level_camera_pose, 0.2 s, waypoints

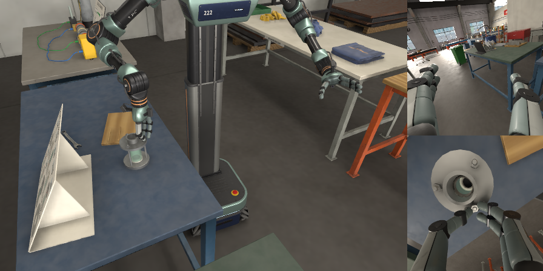R -235 681 904, 0 100 0, 25 0 97, 6, tips 0 -13 146, 12 12 147, -12 10 146. L 564 561 1045, -5 7 -100, -96 28 7, 126, tips 0 75 145, 12 -74 147, -12 -74 147. Base. Camera 808, 0 60 80, 100 0 0
R441670476500600500525500597006t500500500i500500500m500500500 L641640511495507400404528507126t500500500i500500500m500500500 B500500500

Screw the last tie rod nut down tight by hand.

R441670475500600500569500573000t500510497i500492498
